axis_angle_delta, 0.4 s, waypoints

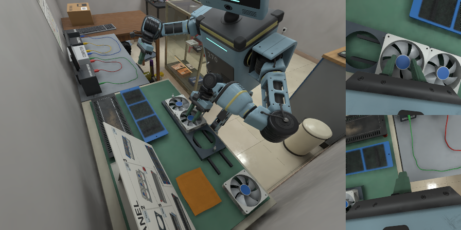R 516 -232 1010, 42 1 -91, 3 -100 0, 0. L 424 214 916, 44 4 -90, 7 -100 -1, 40. Base. Camera 788 614 1515, -36 -56 -75, -87 48 5

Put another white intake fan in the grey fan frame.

right position: 0.0 0.0 0.0; gripper: 0.0
left position: 0.0 0.0 -0.8; gripper: 3.0
